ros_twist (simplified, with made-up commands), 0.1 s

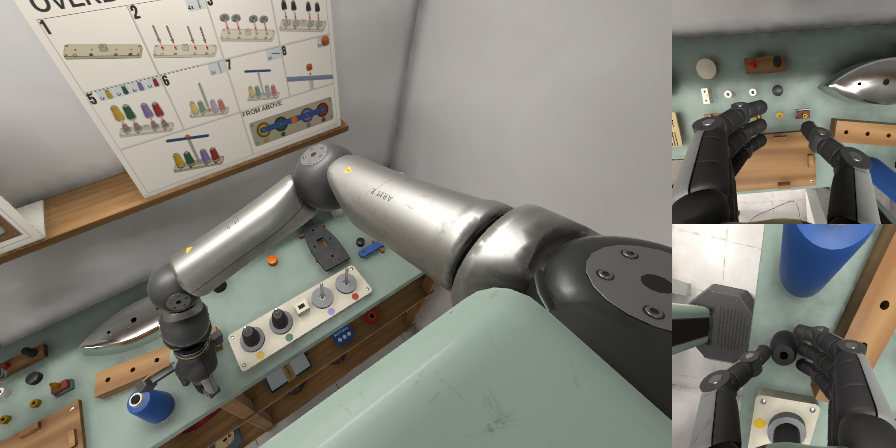R 394 127 40, -6 24 -97, 96 27 1, 30, tips 0 -25 145, 23 20 147, 0 23 147, -23 21 146. L 561 440 151, 29 -4 -95, -14 -99 0, 39, tips 0 29 145, 23 -28 146, 0 -28 146, -23 -28 147. Base. Camera 119 -38 753, 53 -34 -78, -54 -84 0

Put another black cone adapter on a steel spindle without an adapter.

right_twist: {linear: {x: 0.000, y: 0.000, z: 0.000}, angular: {x: 0.00, y: 0.00, z: 0.00}}
right_gripper: {position: 0.014}
right_thumb: {thumb_x: 0.000, thumb_y: 0.058, thumb_z: -0.011}
right_index: {index_x: 0.000, index_y: 0.013, index_z: -0.010}
right_middle: {middle_x: 0.000, middle_y: -0.041, middle_z: -0.007}
right_ring: {ring_x: 0.000, ring_y: 0.016, ring_z: -0.010}
left_twist: {linear: {x: 0.000, y: 0.000, z: 0.000}, angular: {x: 0.00, y: 0.00, z: 0.00}}
left_gripper: {position: 0.040}
left_thumb: {thumb_x: 0.000, thumb_y: 0.000, thumb_z: 0.000}
left_index: {index_x: 0.000, index_y: 0.000, index_z: 0.000}
left_middle: {middle_x: 0.000, middle_y: 0.000, middle_z: 0.000}
left_ring: {ring_x: 0.000, ring_y: 0.000, ring_z: 0.000}
cmd_vel: {linear: {x: 0.000, y: 0.000}, angular: {z: 0.00}}
